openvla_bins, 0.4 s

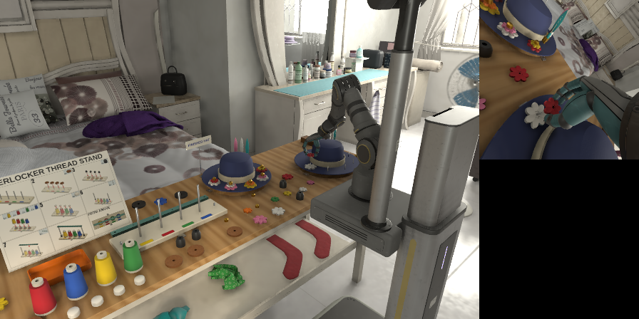R 343 -29 1739, 2 92 40, -83 -21 52, 31, tips 14 16 104, 20 59 105, 5 59 105. Base. Camera 784, -2 -91 -40

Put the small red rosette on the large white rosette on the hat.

129 145 135 128 132 130 49 128 128 128 128 128 128 128 128 128 128 128 128
